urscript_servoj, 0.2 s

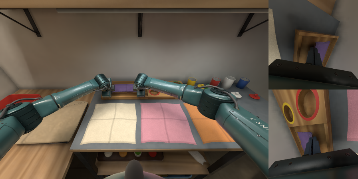R joints 76 9 -89 60 -134 62 152, 673 -40 30, 60 -1 -80, -80 -1 -60, 3. L joints 68 27 -75 72 -138 62 141, 673 162 28, 60 1 -80, 80 0 60, 2. Torso joints 400. Base. Head 0 38. Camera 116 0 481, 79 0 -61, 0 -100 0
servoj([1.3267, 0.1590, -1.5513, 1.0544, -2.3455, 1.0892, 2.6582]) # right
rq_move(249) # right
servoj([1.1792, 0.4678, -1.3083, 1.2580, -2.4117, 1.0885, 2.4571]) # left
rq_move(251) # left
set_torso([0.400])
set_base([0.000, 0.000, 0.0000])
set_head([-0.0007, 0.6620])

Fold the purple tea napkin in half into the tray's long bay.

servoj([1.3280, 0.1602, -1.5517, 1.0495, -2.3408, 1.0988, 2.6543]) # right
rq_move(227) # right
servoj([1.1805, 0.4693, -1.3104, 1.2595, -2.4185, 1.0973, 2.4636]) # left
rq_move(226) # left
set_base([0.000, 0.000, -0.0001])
